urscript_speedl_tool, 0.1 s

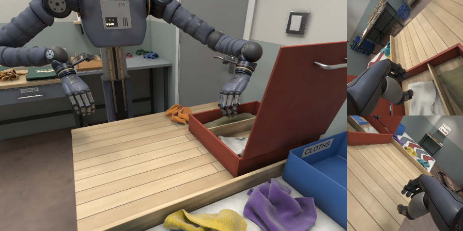R -321 354 728, 12 99 0, 68 -9 -73, 28, tips 15 25 124, 21 68 126, 4 68 125, -13 69 121, -28 70 109. L 211 344 700, 12 99 -12, 79 -3 61, 32, tips 15 -23 124, 21 -70 125, 4 -71 125, -12 -70 121, -28 -73 109. Base. Camera 1304, 0 46 89, 100 -1 0

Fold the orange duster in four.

speedl(in_tool([0.000, 0.000, 0.000, 0.00, 0.00, 0.00]), a=5) # right
rq_move(182) # right
set_thumb([0.000, 0.000, 0.000]) # right
set_index([0.000, 0.000, 0.000]) # right
set_middle([0.000, 0.000, 0.000]) # right
set_ring([0.000, 0.000, 0.000]) # right
set_little([0.000, 0.000, 0.000]) # right
speedl(in_tool([0.004, 0.015, -0.026, -0.02, 0.06, -0.08]), a=5) # left
rq_move(169) # left
set_thumb([0.000, 0.000, 0.000]) # left
set_index([0.000, 0.000, 0.000]) # left
set_middle([0.000, 0.000, 0.000]) # left
set_ring([0.000, 0.000, 0.000]) # left
set_little([0.000, 0.000, 0.000]) # left
set_base([0.000, 0.000, 0.00])
